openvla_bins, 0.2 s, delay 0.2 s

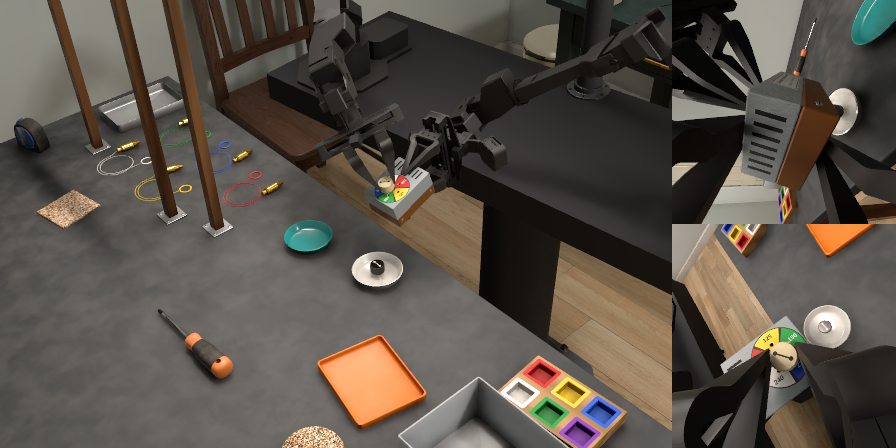R 79 -72 1357, 46 86 22, -88 47 2, 23. L 127 -70 1396, -61 65 -45, 22 68 70, 51. Camera 970, -7 -78 -63

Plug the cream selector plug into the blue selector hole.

128 128 128 128 128 128 72 128 128 128 128 128 128 180
